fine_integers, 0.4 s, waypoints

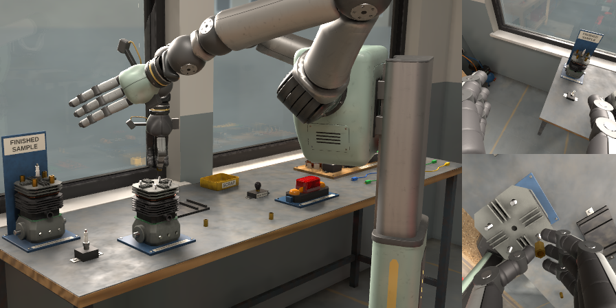R 602 -64 232, 2 0 -100, 60 -80 1, 10, tips 0 -13 144, 23 12 146, 0 15 147, -23 11 146. L 472 421 469, 86 -7 -50, -8 -100 0, 126, tips 0 76 145, 23 -74 147, 0 -74 147, -23 -74 147. Base. Camera -253 1536 661, 36 -91 -22, -93 -37 1
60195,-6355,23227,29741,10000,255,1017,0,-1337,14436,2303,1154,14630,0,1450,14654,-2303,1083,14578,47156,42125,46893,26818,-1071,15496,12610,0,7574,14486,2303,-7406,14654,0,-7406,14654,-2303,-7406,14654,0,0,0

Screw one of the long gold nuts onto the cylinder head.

60077,-6358,22418,29687,10235,131,0,0,-1145,14378,2303,1146,14634,0,1203,14565,-2303,1127,14568,47013,42043,46981,26801,-1072,15517,12610,0,7576,14485,2303,-7410,14652,0,-7410,14652,-2303,-7410,14652,2,10,-1
